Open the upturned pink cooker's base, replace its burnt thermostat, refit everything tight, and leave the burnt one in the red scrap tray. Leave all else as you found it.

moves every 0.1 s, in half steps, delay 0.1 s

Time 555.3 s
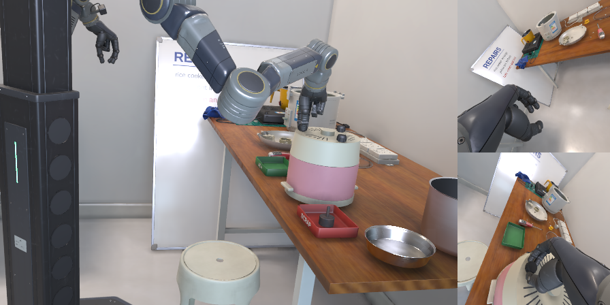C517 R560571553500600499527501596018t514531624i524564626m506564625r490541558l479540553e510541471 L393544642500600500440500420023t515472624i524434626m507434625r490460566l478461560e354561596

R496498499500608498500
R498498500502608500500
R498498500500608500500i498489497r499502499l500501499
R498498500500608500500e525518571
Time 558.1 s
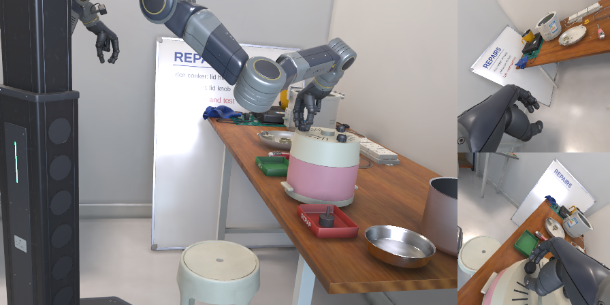C517 R561570552501600499464501593032t515524624i523571626m506570625r490540566l479539559e518535475 L393544642500600500440500420023t515472624i524434626m507434625r490460566l478461560e354561596

R498502500500412500500
R498504500500434500500
R498502498500464500500
hold
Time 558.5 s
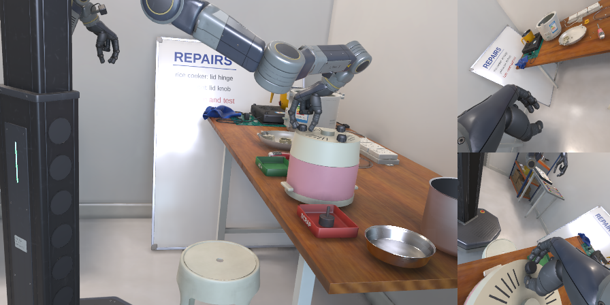C517 R561571553500600500418500557032t515524624i523571626m506570625r490540566l478539559e529526489 L393544643500600500440500420023t515472624i524434626m507434625r490460566l478461560e354561596

hold
Rt500503501i500495500m500497501
Rm500496501
Rt500504500i500494500m500495500
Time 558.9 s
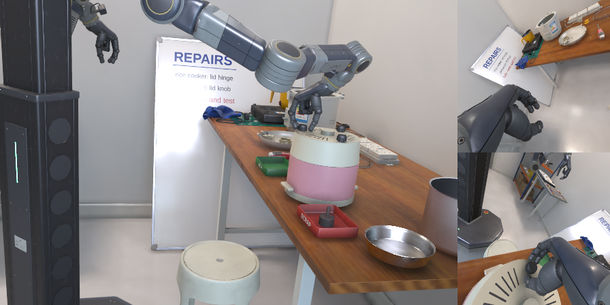C517 R561570553500600500417500555029t515525624i523568626m506569625r490540566l478539559e530525490 L393544642500600500440500420023t515472624i524434626m507434625r490460566l478461560e354561596

Rt500506500i500495500m500494500
Rt500505499i500498499m500498499
Rt501509497i499496498m500496498r500501498l501501498
Rt501516494i499492497m500493496r500500497
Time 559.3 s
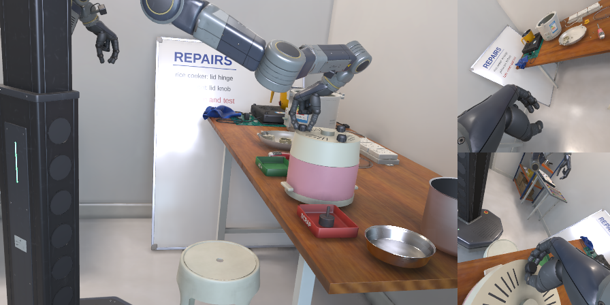C517 R561570553500600500417501555021t515529625i524565625m506566626r490540566l478539559e530525490 L393544642500600500440500420023t515472624i524434626m507434625r490460566l478461560e354561596

Rt501516495m499492497r500500497l501500497
R498498498500504500500i499490498m499491497r500500497l500500498
R498498498500522500500r500500497l500500498e493504481
R498498498502546500500r500500497l500500498
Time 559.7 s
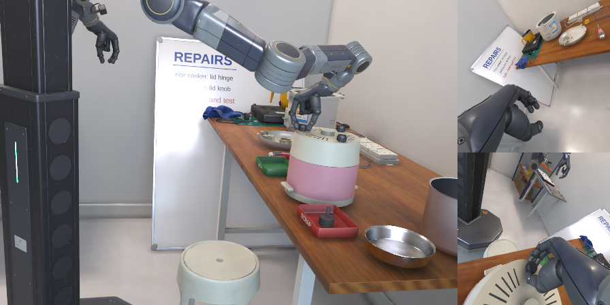C517 R561571553500600499419500558018t515531624i524564625m506565625r490540562l479540556e530525490 L393544642500600500440500420023t515472624i524434626m507434625r490460566l478461560e354561596

R498498498502572500500i498492497r500500497l501501498
R500498498500588500500e448540437
R498498498500596500500t502516495r500501497l500501498
R498498498500598500500
